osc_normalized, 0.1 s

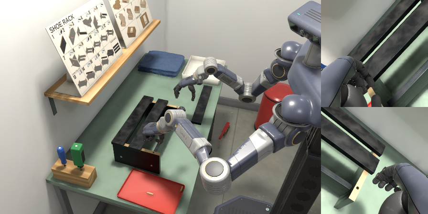R 526 -201 196, 0 1 -100, 100 -1 0, 73, tips 15 3 125, 21 91 126, 4 91 126, -12 91 121, -27 91 109. L 579 152 179, 0 0 -100, -96 27 0, 7, tips 17 -32 106, 18 -63 108, 6 -44 74, -9 -41 66, -21 -40 59. Base. Camera 265 1006 1093, 25 -75 -62, -95 -32 0

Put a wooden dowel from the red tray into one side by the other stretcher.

[0.002, -0.002, -0.001, 0.000, 0.000, 0.000, -0.51, 0.000, 0.000, 0.000, 0.000, 0.000, 0.000, 0.000, 0.000, 0.000, 0.000, 0.000, 0.000, 0.000, 0.000, 0.000, 0.001, -0.002, -0.001, 0.000, 0.000, 0.000, 0.86, 0.000, 0.000, 0.000, 0.000, 0.000, 0.000, 0.000, 0.000, 0.000, 0.000, 0.000, 0.000, 0.000, 0.000, 0.000, -0.057, -0.014, -0.001]
